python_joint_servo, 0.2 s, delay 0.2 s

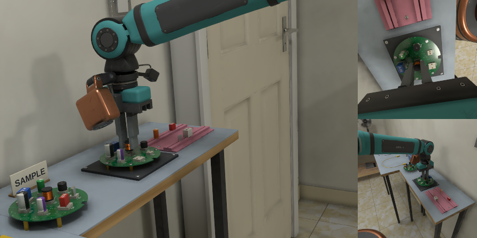R joints -7 4 101 0 74 -79, 690 73 49, 0 0 -100, -100 8 0, 16. Camera 151 875 342, 44 -86 -25, -89 -44 -7
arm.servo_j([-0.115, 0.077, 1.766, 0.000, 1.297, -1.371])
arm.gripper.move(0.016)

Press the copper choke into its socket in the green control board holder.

arm.servo_j([-0.114, 0.082, 1.788, 0.001, 1.270, -1.372])
arm.gripper.move(0.000)
